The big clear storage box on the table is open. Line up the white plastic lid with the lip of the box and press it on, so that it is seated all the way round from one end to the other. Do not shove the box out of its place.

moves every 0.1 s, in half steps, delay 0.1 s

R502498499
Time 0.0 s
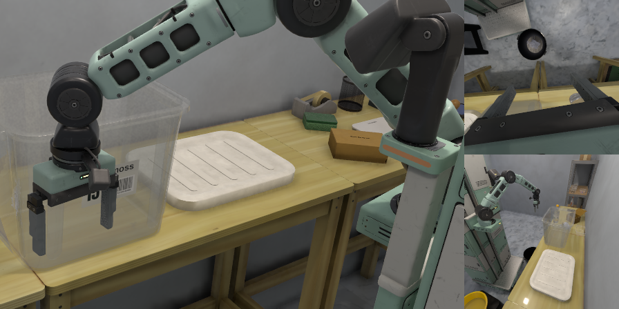C525 R455647462500600500432500427110e529547473

R509500507501504502500
R522504520501508502494
R542510540500516504500
R561516561500524506490
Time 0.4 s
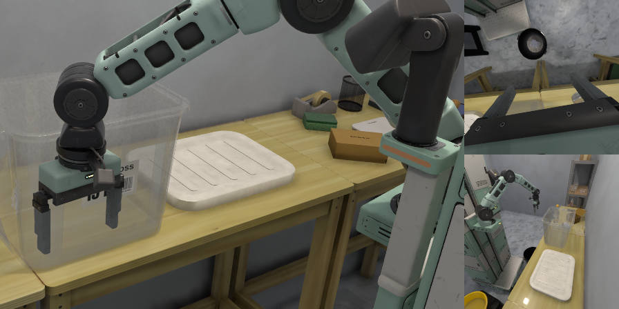C525 R457648464499600500430500429105e530546474

R573518577501530508500
R580520584501534508495
R582522585499534509500
R585522586500534511496
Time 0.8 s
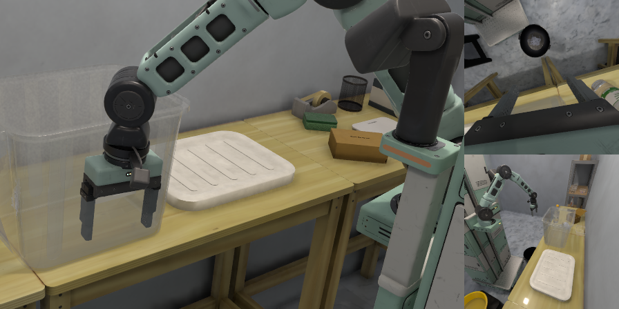C525 R471652479494600501417495444095e538538478

R585522586502534510500
R584520584501534508496
R582522585501534508500
R583522587501536508495
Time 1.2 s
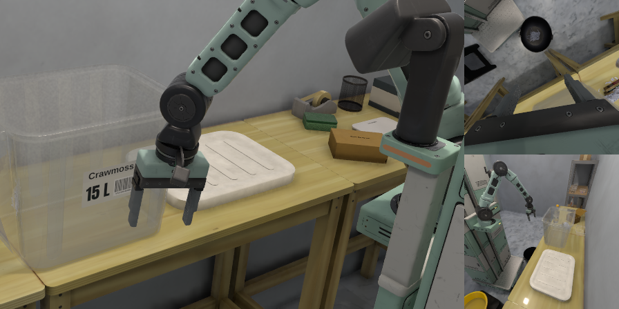C525 R487656495488599503407490464087e545531484

R581522587501536508500
R579520592501536508496
R573520594501534508500
R569522600502534510495
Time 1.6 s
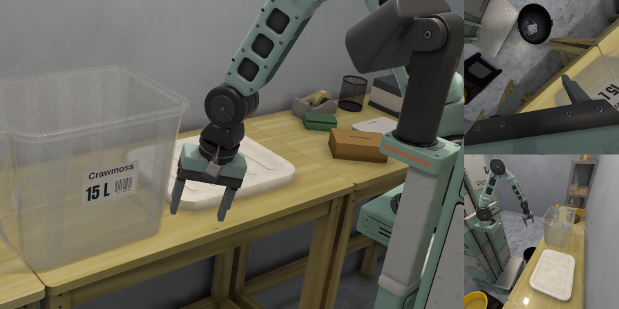C525 R502661513483598507402484487078e550528493

R560520604502534510500
R555520608502536510496
R547518611501536508500
R542520614499536509495
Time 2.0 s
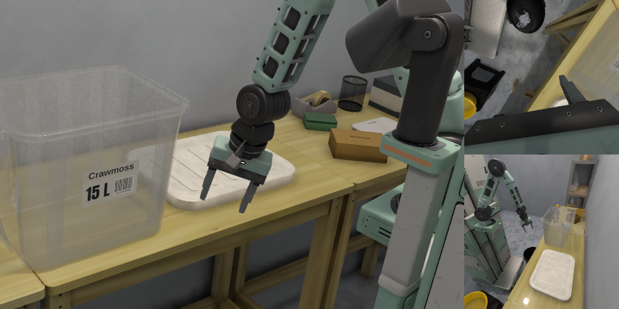C525 R513665533479597512403478509069e553528508

R535518619499536509500
R531518619502534510496
R528516617502534510500
R528516617502534510495
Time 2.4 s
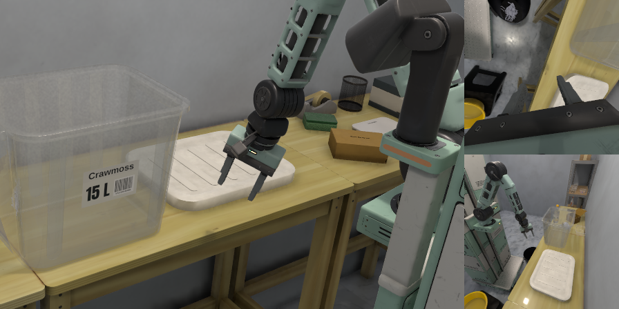C525 R520669555476596517409472531060e558532527

R528516617501534508500
R527516618501534508496
R527516618502534510500
R527516620502534510495
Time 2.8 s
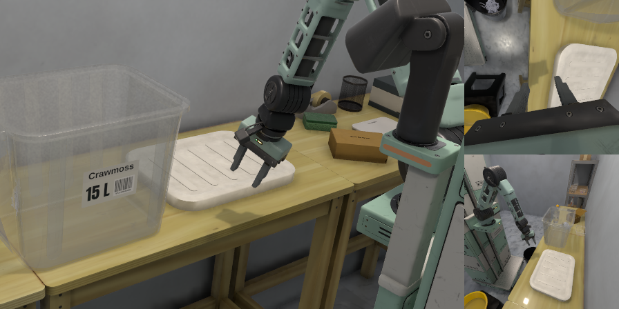C525 R525672578475594522420467551051e564537542

R527520618502534510500
R524524617501534508500
R517538603501528508500
R508554585500520506500
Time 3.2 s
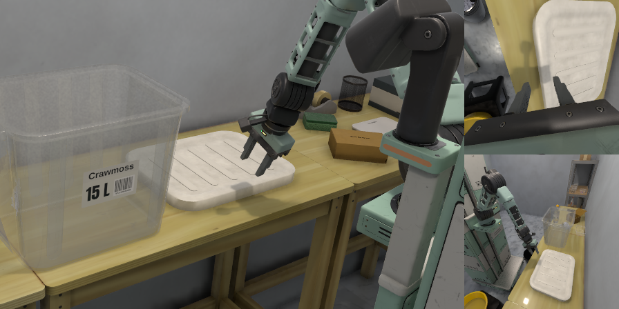C525 R530677601475593528436462567046e569545554

R499560560501512504500
R494548536
R495528515
hold
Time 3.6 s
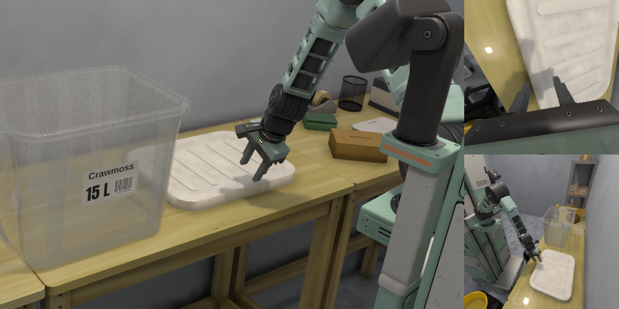C525 R530687612475592530442461571046e569556564

R499500498
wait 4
R500496496
R500494494
hold
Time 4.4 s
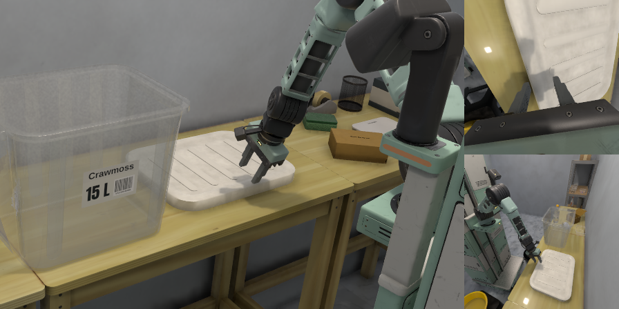C525 R530688612475592530442461571046e569557565

hold
hold
R499512498
R499526498
R499534498
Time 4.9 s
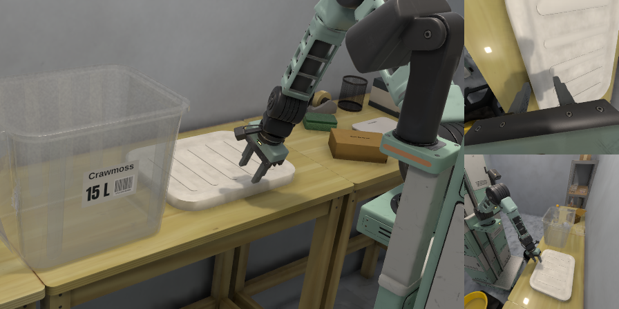C525 R530688612475592531442461571046e569558564

R500530500
R500526500
R499524498
R499522496
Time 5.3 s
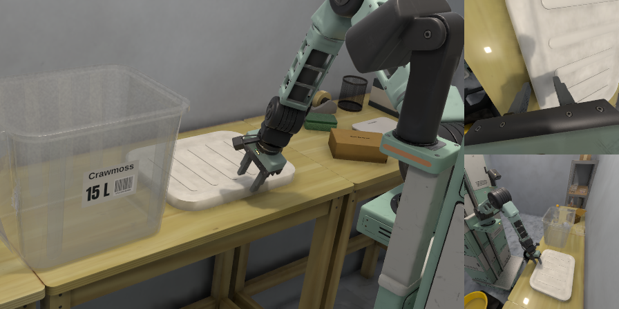C525 R529694612475592531442461571046e568563568

R499520496
R499518498
R501518497
R501512497
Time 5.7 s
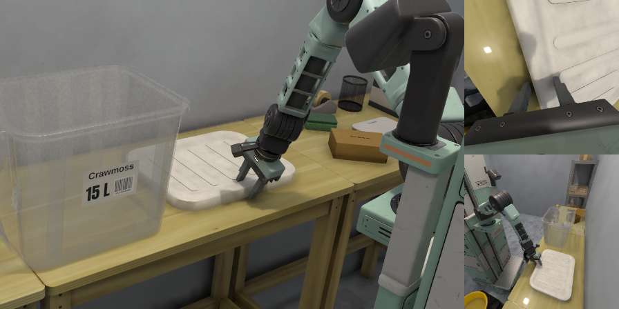C525 R529699612475592531442461571046e568566570

hold
hold
R503502497497500497495
R503496497497500497460
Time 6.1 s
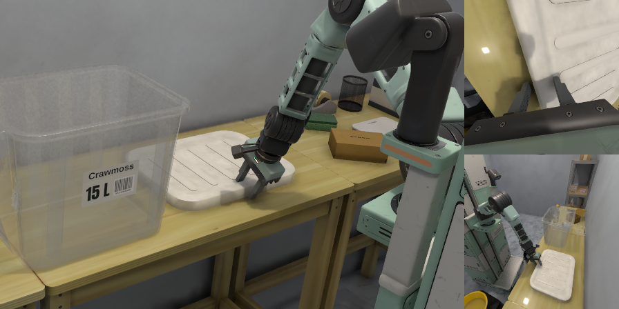C525 R529699612474591532442459570046e569567571

R503494497497500497460
R501494497497500499460
R499496498500500500460
R499502496500500500490
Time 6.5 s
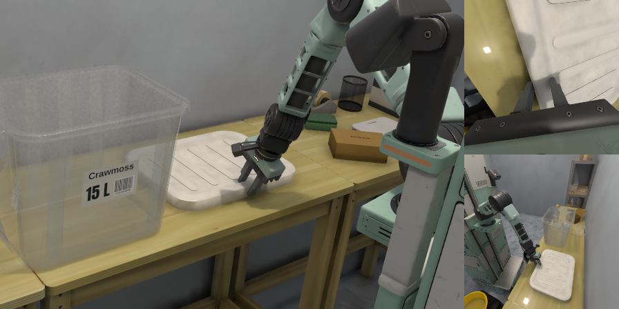C525 R529698612475592530442461571031e568566570

R499502496500500500490
R499500498500500500490
R499492498499500498500
R499478498497500497500
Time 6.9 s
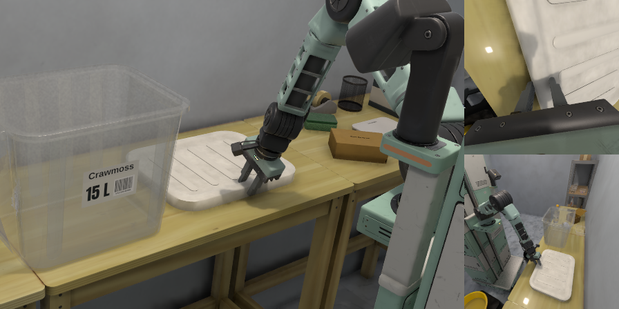C525 R529698612476593529441462572030e567566569

R496456501491500493500
R494436507488500490500
R488424509484500487500
R489416510482500485500e457468452
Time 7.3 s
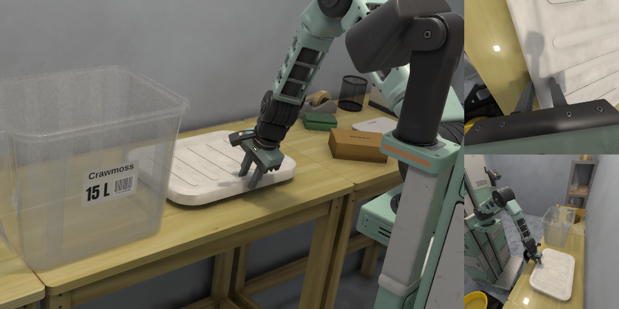C525 R529692613481596522439471574030e560561563

R486416514481500484500e465480462
R485418518484500485500
R486428514487500488500
R491434510493500492500
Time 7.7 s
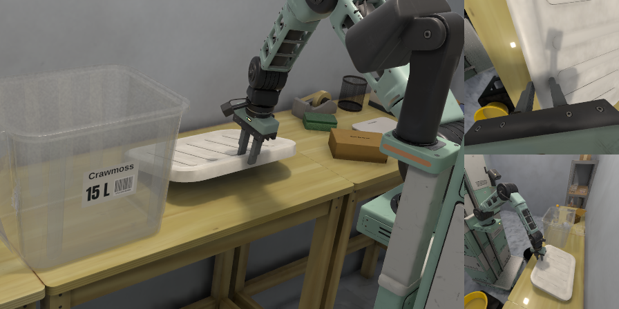C525 R526676616494600507437491577030e551557554

R496450506497500497500
R499464503
R501486497501500502479
hold
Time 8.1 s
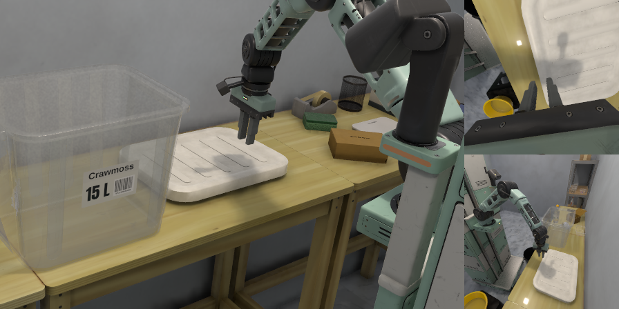C525 R526668617497600504437495577020e552555553

hold
R501498497
hold
hold
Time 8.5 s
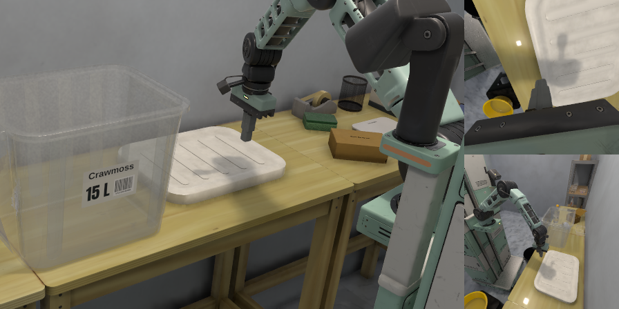C525 R525668617496600504437494577000e552555553

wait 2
Re497496503
Re496492506
R501500497e495490510
Re496490512
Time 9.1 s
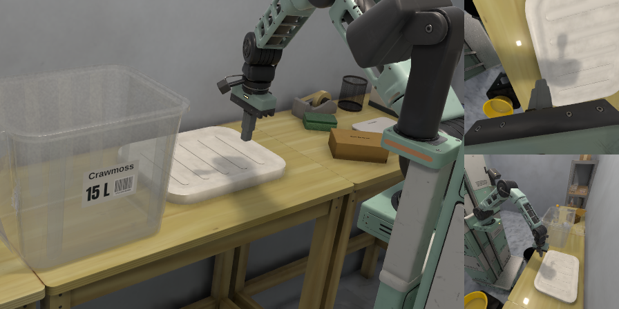C525 R525667617496600504437494577000e552554553

Re494486513
Re492484514
Re493482515
Re493482515
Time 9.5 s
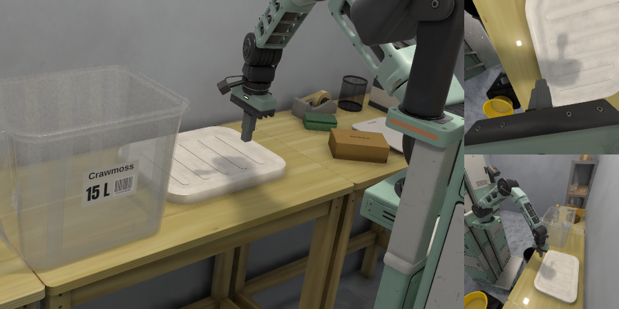C525 R526668617496600504437495577000e550551555

Re493482515
Re493484515
Re493484515
Re493484515
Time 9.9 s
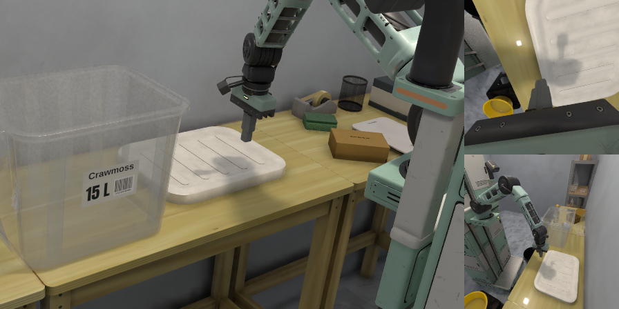C525 R526668617496600504437495577000e549548558

Re493484515
Re495486515
R501496497e497486514
Re496488512
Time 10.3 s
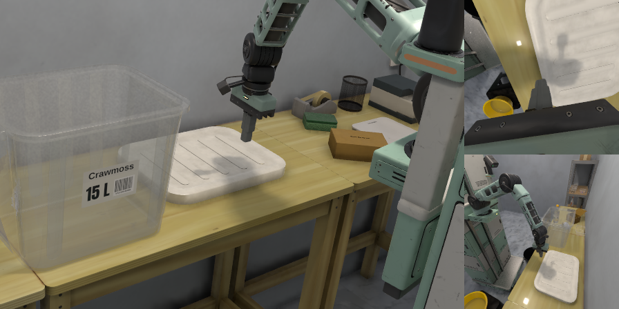C525 R526668617496600504437494577000e548545561

Re495490510
Re496492508
Re498494507
hold
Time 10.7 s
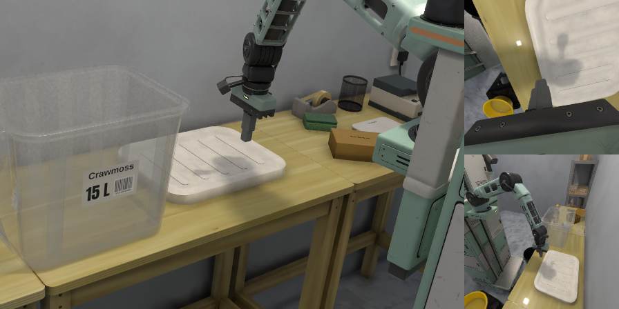C525 R526668617496600504437494577000e547543563

Re499496503
hold
hold
hold
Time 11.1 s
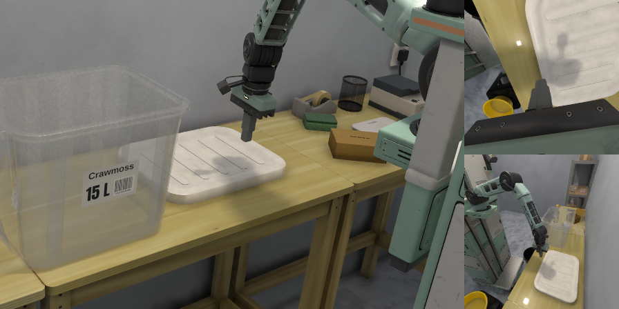C525 R526668617496600504437494577000e547542564

hold
R497514499506500504540
R496536501512500510540
R496562501521500516540
R495574504525500521540
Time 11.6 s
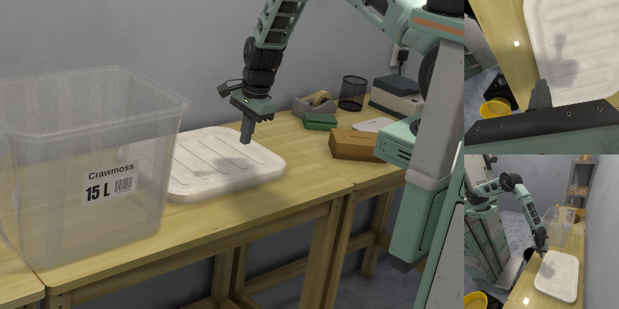C525 R525671617494600508437490577000e548544565

R494580502528500524533
R493578505528500524500
R494566502524500519500
R494554502518500515500
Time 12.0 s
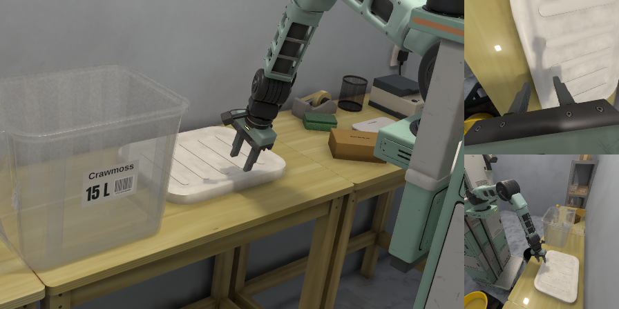C525 R524686618480595524440469573046e557553574

R497540499512500510500
R499530498
R499524496
R500524496
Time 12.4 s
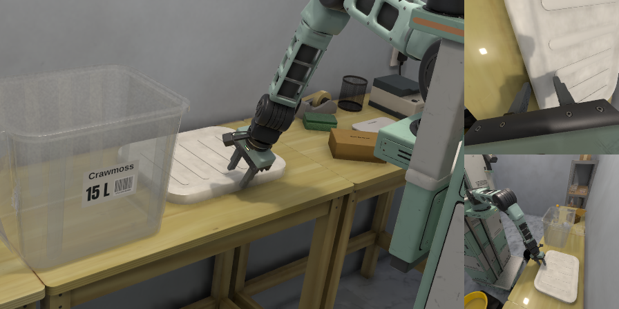C525 R523695619473591533442458570046e564563579

R501524497
R501520497
R499512498
hold
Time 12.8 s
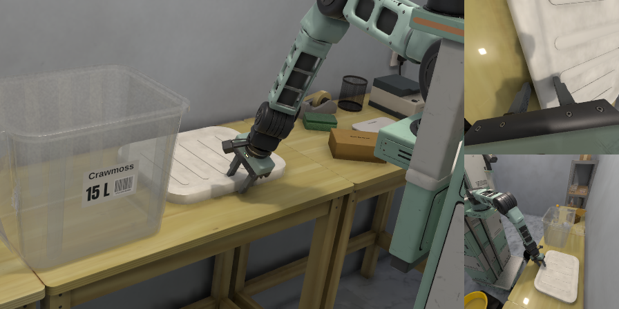C525 R523699619473591533442458570046e564567579

hold
R499506498500500500495
R499498498500500500460
R499498498500500500460
R499498498500500500460
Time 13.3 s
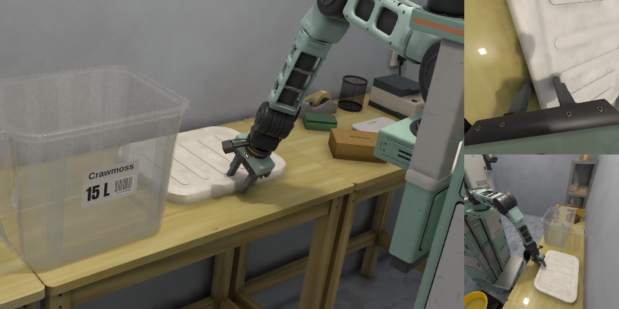C525 R523699619473591533442458570046e564567579

hold
R503504497500500500469
hold
R501502497500500500500
R501496497499500498500
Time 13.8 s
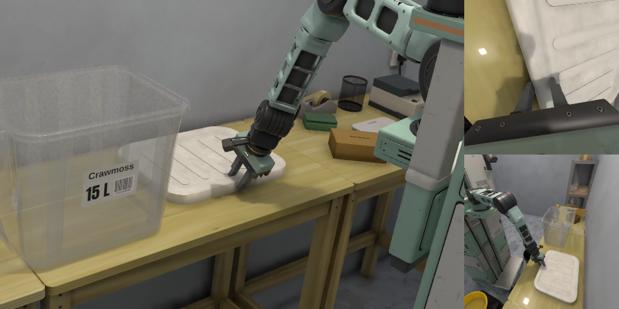C525 R523698619473591532442458570031e564566579

R499484498496500495500
R498466501491500493500
R493446505490500491500
R493432509487500488500
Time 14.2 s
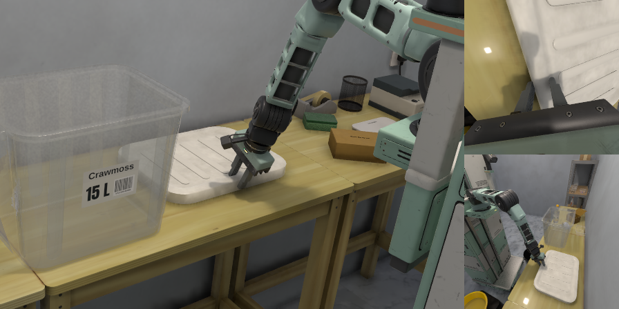C525 R523696619477593528441464572030e560563577

R490424508484500487500
R488422513482500485500
R487422516482500485500
R484424519483500483500
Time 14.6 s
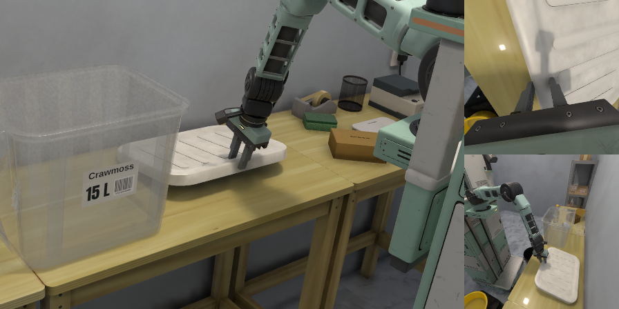C525 R522684620486598516438479576030e549554569

R482426520483500483500
R479428523481500484500
R479432525482500485500
R478436527482500485500
